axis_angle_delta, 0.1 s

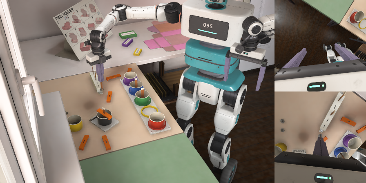R 428 -477 110, 0 -1 -100, -96 30 -1, 1. L 358 257 298, 0 0 -100, 0 -100 0, 128. Base. Camera 1559 535 1079, -67 -46 -58, -55 84 -3

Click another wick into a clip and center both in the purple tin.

right position: -4.1 1.5 1.7; rotation: 0.04 0.02 1.00 16.0; gripper: 0.0
left position: 0.0 0.0 0.0
base: 0.0 0.0 0.0
